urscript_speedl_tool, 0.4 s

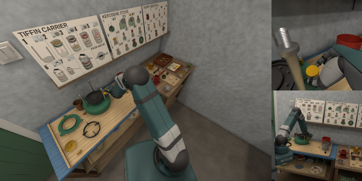R -265 668 562, -67 74 6, 8 0 100, 17, tips 14 24 124, 15 67 125, 7 45 63. Base. Camera 773, 0 75 66, 100 0 0

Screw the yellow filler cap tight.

speedl(in_tool([-0.001, 0.000, 0.000, -0.01, 0.01, 0.02]), a=5)
rq_move(195)
set_thumb([-0.010, -0.056, 0.010])
set_index([-0.006, 0.052, 0.013])
set_middle([0.000, 0.000, 0.000])
set_base([0.000, 0.000, 0.000])
